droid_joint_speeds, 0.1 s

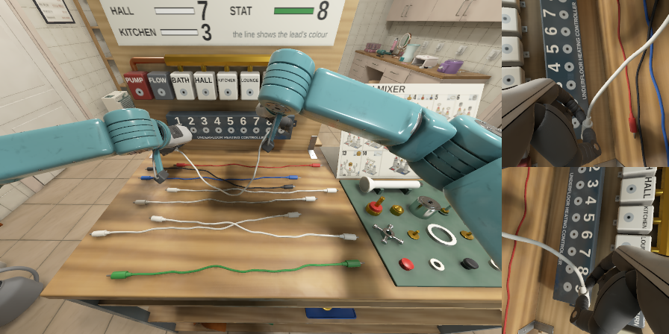R joints 104 18 -74 100 38 -97 18, 620 -86 192, 42 -55 -72, 80 60 1, 2, tips 18 34 106, 18 58 108, 6 45 62. L joints 104 49 -88 116 37 -76 20, 619 237 118, 45 54 -72, -79 61 -3, 3, tips 18 -34 107, 18 -58 108, 6 -45 63. Torso joints 202. Base. Head 0 41. Camera 198 0 412, 75 0 -66, 0 -100 0

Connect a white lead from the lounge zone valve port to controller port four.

[0.09, 0.10, 0.07, -0.13, 0.35, 0.72, -0.56, 1.00, -0.005, -0.039, 0.030, -0.010, 0.030, 0.025, 0.000, 0.000, 0.000, -0.05, 0.02, 0.02, 0.02, 0.18, 0.61, -0.44, 1.00, -0.003, 0.039, 0.027, -0.005, -0.035, 0.030, 0.000, 0.000, 0.000, 0.005, 0.000, 0.000, 0.00, 0.00, 0.00]
